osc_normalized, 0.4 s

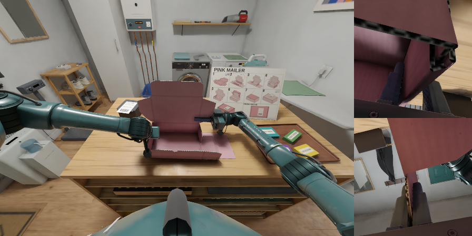R 559 -97 109, 1 100 2, -100 1 0, 3. L 504 134 44, 57 5 -82, -3 100 4, 26. Base. Head 0 40. Camera 113 0 484, 77 0 -64, 0 -100 0

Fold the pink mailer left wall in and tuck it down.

[0.000, 0.000, 0.000, 0.000, 0.000, 0.000, 1.00, 0.002, 0.001, -0.071, 0.000, 0.000, 0.000, 0.57, 0.000, 0.000, 0.000, 0.000, 0.000]
